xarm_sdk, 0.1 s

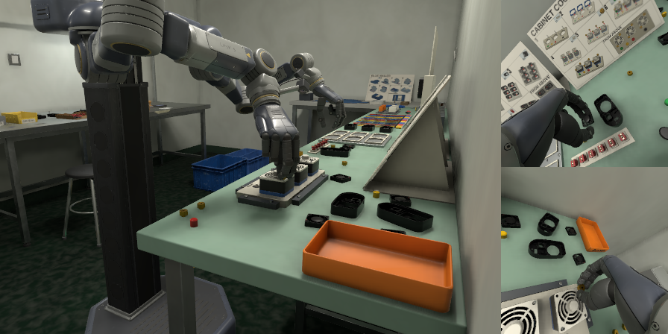R 509 -142 71, 1 0 -100, 74 -67 1, 7, tips 15 36 124, 23 58 126, 6 57 125, -10 43 56, -22 42 51. L 452 407 99, 0 0 -100, -100 0 0, 23, tips 15 -28 124, 24 -66 126, 6 -66 126, -10 -40 66, -21 -39 59. Base. Camera 775 -791 267, -45 85 -26, 88 47 0
right.set_servo_cartesian([509.0, -142.0, 71.3, 179.5, -0.3, 47.7])
right.set_gripper_position(60)
right.move_thumb(14.6, 36.0, 124.0)
right.move_index(23.4, 58.2, 125.6)
right.move_middle(5.8, 57.3, 125.1)
right.move_ring(-9.9, 43.3, 55.6)
right.move_little(-22.1, 41.7, 50.6)
left.set_servo_cartesian([451.7, 406.9, 98.9, -179.8, 0.2, -90.2])
left.set_gripper_position(205)
left.move_thumb(15.4, -27.9, 124.3)
left.move_index(23.6, -66.1, 125.8)
left.move_middle(6.0, -66.1, 125.7)
left.move_ring(-10.1, -39.9, 66.2)
left.move_little(-21.1, -39.4, 59.5)
base.move(0.0, 0.0, 0.0)

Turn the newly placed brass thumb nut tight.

right.set_servo_cartesian([508.5, -141.9, 71.5, 179.6, 0.3, 42.1])
right.set_gripper_position(0)
right.move_thumb(16.5, 47.8, 120.0)
right.move_index(22.0, 51.1, 123.2)
right.move_middle(5.8, 53.0, 122.9)
right.move_ring(-10.0, 42.7, 55.8)
right.move_little(-21.8, 41.7, 50.6)
left.set_servo_cartesian([451.9, 407.1, 98.7, -179.8, 0.3, -90.2])
left.set_gripper_position(200)
left.move_thumb(16.1, -28.6, 123.9)
left.move_middle(5.9, -66.1, 125.7)
left.move_ring(-10.1, -39.8, 66.2)
left.move_little(-20.8, -39.4, 59.5)
base.move(-0.1, 0.1, 0.0)
